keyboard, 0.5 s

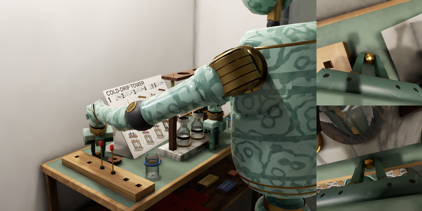R 231 547 1285, 0 100 0, 66 0 75, 27. L -253 545 1217, -12 94 32, 94 1 33, 27. Base. Camera 564, 0 27 96, 100 2 0

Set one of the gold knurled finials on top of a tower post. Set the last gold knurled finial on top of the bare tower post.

R> d10 r51 s3 x10 L> x27
